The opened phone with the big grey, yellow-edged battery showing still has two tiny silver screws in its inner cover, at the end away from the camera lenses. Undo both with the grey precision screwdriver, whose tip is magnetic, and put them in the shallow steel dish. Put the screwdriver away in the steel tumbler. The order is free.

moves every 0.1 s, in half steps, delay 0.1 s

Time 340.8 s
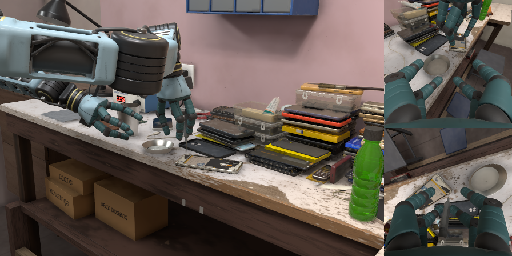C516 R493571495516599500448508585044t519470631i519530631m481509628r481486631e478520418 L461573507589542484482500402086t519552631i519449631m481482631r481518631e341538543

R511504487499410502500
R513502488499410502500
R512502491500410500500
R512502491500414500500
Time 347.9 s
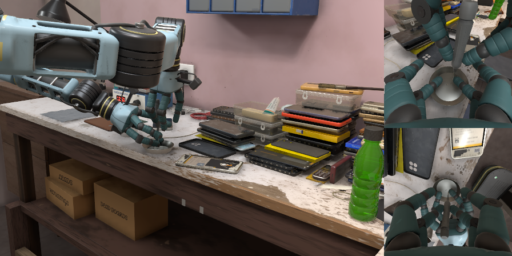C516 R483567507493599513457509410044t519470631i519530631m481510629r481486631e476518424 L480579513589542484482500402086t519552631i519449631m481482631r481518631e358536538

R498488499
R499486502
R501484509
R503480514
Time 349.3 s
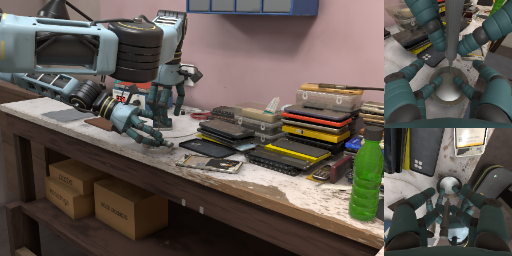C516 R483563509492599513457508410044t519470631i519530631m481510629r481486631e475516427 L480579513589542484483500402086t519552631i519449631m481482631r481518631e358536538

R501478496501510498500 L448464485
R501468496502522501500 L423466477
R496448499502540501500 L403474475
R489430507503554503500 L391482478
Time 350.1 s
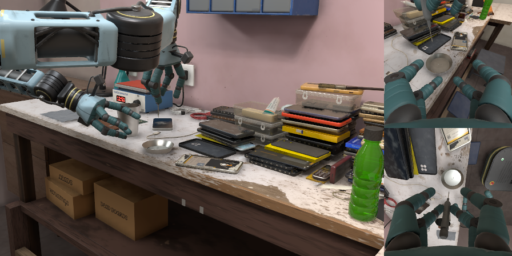C516 R481550511496599516429509430044t519470631i519530631m481510629r481486631e475511428 L457573509589542485483500401086t519552631i519449631m481482631r481518631e336539543

R430454564504568501500 L385494514e384484498
R426466569504568501500 L384494516e383472494
R423480572504568501500 L386494516e383464488
R420490573504570501500 L390492516e388454485
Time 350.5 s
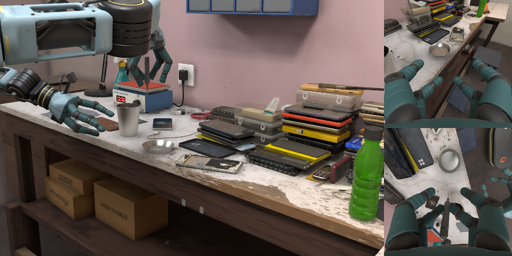C516 R471542521502598518408509461044t519470631i519530631m481510629r481486631e469506437 L439572511589542485483500401086t519552631i519449631m481482631r481518631e318538543

R420502573503570503500 L404494512
R423516572504568501500 L424496511
R436542560504568501500 L451498506
R450568544504566501500 L474498501
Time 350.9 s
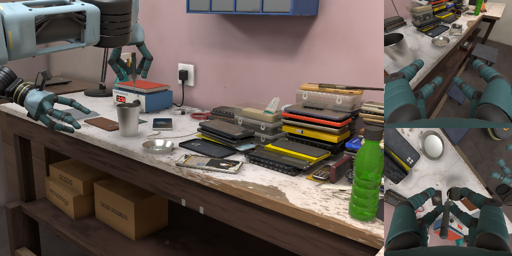C516 R459541533507598517400508497044t519470631i519530631m481510629r481486631e459504449 L423571514589542485483500401086t519552631i519449631m481482631r481518631e302531541

R469590527504558501500
R483600517504546501500
R493592508504528501500
R499576504
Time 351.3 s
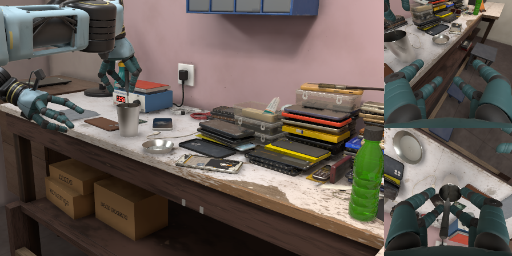C516 R453554539512598515405507530044t519470631i519530631m481510629r481486631e451509455 L420571514589542484483500402086t519552631i519449631m481482631r481518631e299529540

R499548502
hold
hold
R499500496500500500500
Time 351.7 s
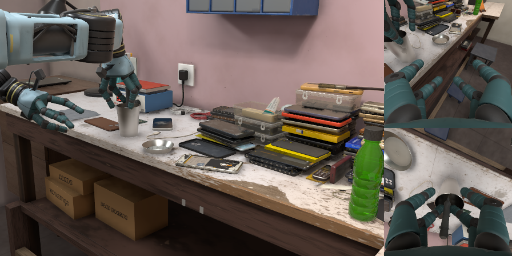C516 R453563540513598516407506536044t519470631i519530631m481510629r481486631e451513455 L420571514589542484483500402086t519552631i519449631m481482631r481518631e299529540

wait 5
R501498496 L501500496
hold
hold
R499500496
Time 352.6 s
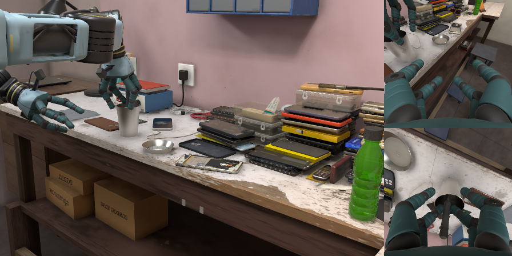C516 R453564540513598515407506536044t519470631i519530631m481510629r481486631e451513455 L420571514589542484483500402086t519552631i519449631m481482631r481518631e299529540

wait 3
R499500497
R498504499
R497508501
R496512501
R496514501
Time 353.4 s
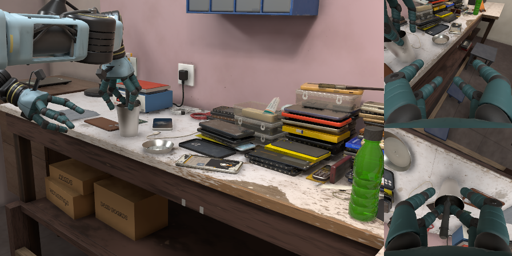C516 R453564540513598515407506536044t519470631i519530631m481510629r481486631e451514455 L420571514589542484483500402086t519552631i519449631m481482631r481518631e299529540

R498514499
R501512498
R501508498
hold
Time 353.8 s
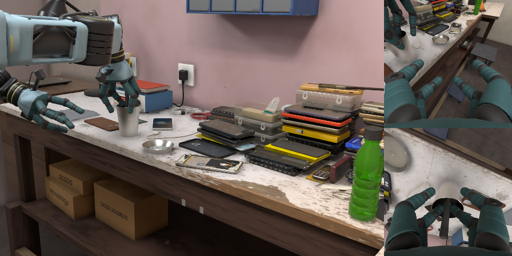C516 R452567541513598515407506536044t519470631i519530631m481510629r481486631e450515455 L420571514589542484483500402086t519552631i519449631m481482631r481518631e299529540

hold
hold
Rm500492496r500510496
Rm500508500r500494500
Rm500511499r500492500
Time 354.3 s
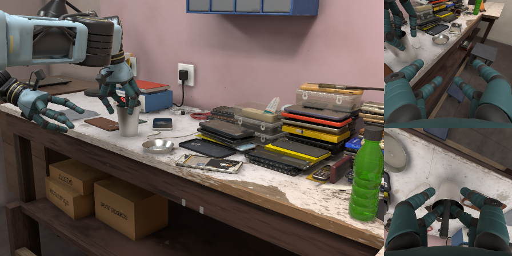C516 R452567541513598515407506536044t519470631i519530631m481510629r481486631e450515456 L420571514589542484483500402086t519552631i519449631m481482631r481518631e299529540

Rr500490500
Rm500504501r500496500
Rm500498502r500502500
Rm500491502r500505500
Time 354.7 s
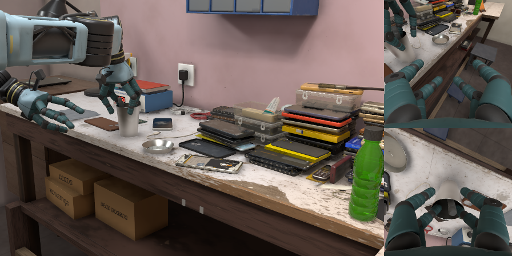C516 R452567541513598515407506536044t519470631i519530631m481518628r481479631e450515456 L420571514589542484483500402086t519552631i519449631m481482631r481518631e299529540

Rm500491502r500506500
Rm500494501r500503500
Rm500500501r500500501
Rm500503501r500498500
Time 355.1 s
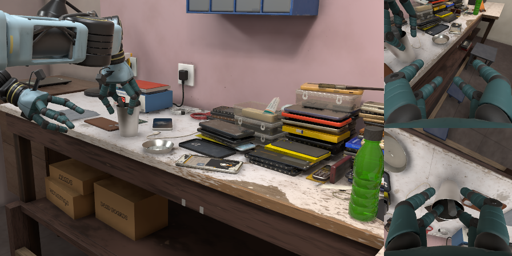C516 R452567541513598515407506536044t519470631i519530631m481510630r481484631e450515456 L420571514589542484483500402086t519552631i519449631m481482631r481518631e299529540

hold
Rm500503500
hold
Rm500501500
R499488496
R499476496
R499456496
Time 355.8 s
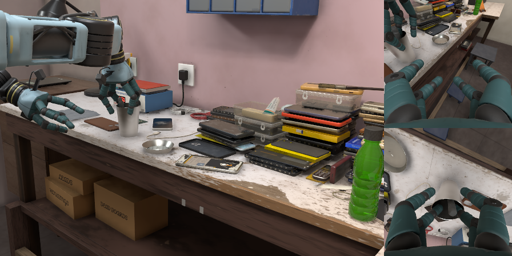C516 R452567541513598515407506536044t519470631i519530631m481514631r481482631e450515455 L420571514589542484483500402086t519552631i519449631m481482631r481518631e299529540

R499438497
R498418495
R496404488
R491402471
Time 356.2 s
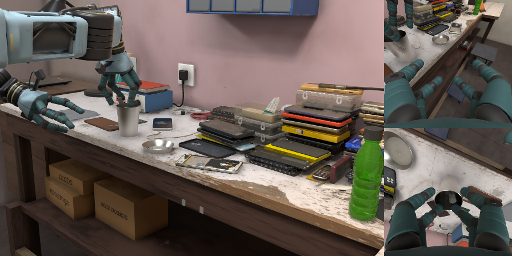C516 R452559541513598516407506536044t519470631i519530631m481514631r481482631e450511456 L420571514589542484483500402086t519552631i519449631m481482631r481518631e299529540

R485408454
R481428442
R479448439
R485470454
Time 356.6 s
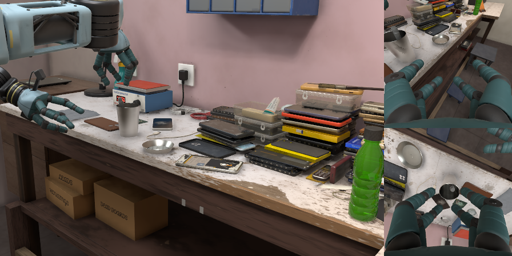C516 R451546537513598516407506536044t519470631i519530631m481514631r481482631e455505452 L420571514589542484482500402086t519552631i519449631m481482631r481518631e299529540

hold
R497494486
R498498493
hold
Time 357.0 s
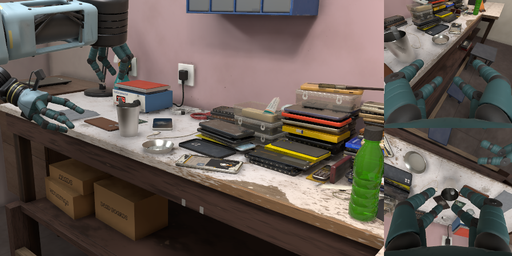C516 R448541530513598516407506536044t519470631i519530631m481514631r481482631e459504449 L420571514589542484482500402086t519552631i519449631m481482631r481518631e299529540

hold
hold
hold
hold
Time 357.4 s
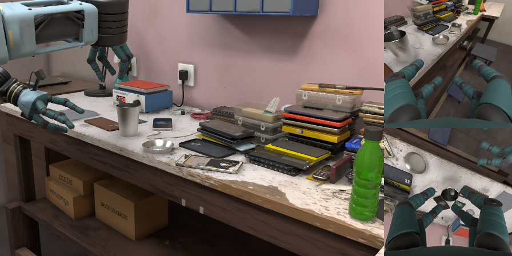C516 R448541530513598516407506536044t519470631i519530631m481514631r481482631e459504449 L420571514589542484483500402086t519552631i519449631m481482631r481518631e299529540

hold
hold
hold
hold
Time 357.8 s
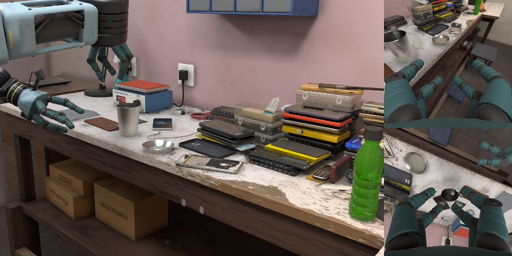C516 R448541530513598515407506536044t519470631i519530631m481514631r481482631e459504449 L420571514589542484483500402086t519552631i519449631m481482631r481518631e299529540

done
